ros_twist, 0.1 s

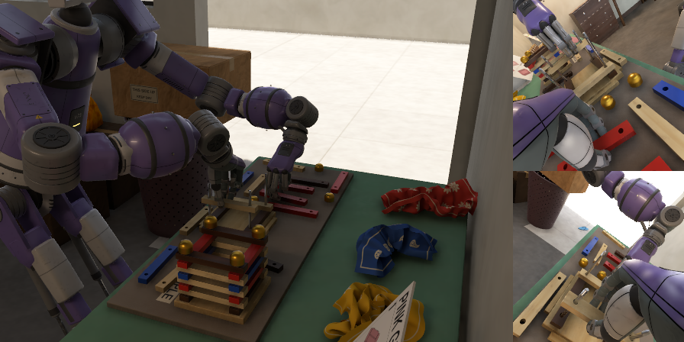R 452 -23 98, -1 0 -100, 0 100 0, 15, tips 15 32 124, 23 61 125, 6 61 125, -11 44 56. L 505 196 27, 0 0 -100, 11 99 0, 19, tips 15 -30 125, 24 -64 125, 7 -64 125, -10 -40 66. Base. Camera 922 -1007 634, -34 85 -39, 93 37 1

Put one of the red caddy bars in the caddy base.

right_twist: {linear: {x: 0.001, y: -0.003, z: -0.115}, angular: {x: 0.00, y: 0.00, z: 0.00}}
right_gripper: {position: 0.000}
right_thumb: {thumb_x: 0.000, thumb_y: 0.000, thumb_z: 0.000}
right_index: {index_x: 0.000, index_y: 0.000, index_z: 0.000}
right_middle: {middle_x: 0.000, middle_y: 0.000, middle_z: 0.000}
right_ring: {ring_x: 0.000, ring_y: 0.000, ring_z: 0.000}
left_twist: {linear: {x: 0.000, y: 0.000, z: 0.000}, angular: {x: 0.00, y: 0.00, z: 0.00}}
left_gripper: {position: 0.003}
left_thumb: {thumb_x: 0.000, thumb_y: 0.020, thumb_z: 0.001}
left_index: {index_x: 0.000, index_y: 0.000, index_z: 0.000}
left_middle: {middle_x: 0.000, middle_y: 0.000, middle_z: 0.000}
left_ring: {ring_x: 0.000, ring_y: 0.000, ring_z: 0.000}
cmd_vel: {linear: {x: 0.000, y: 0.000}, angular: {z: 0.00}}
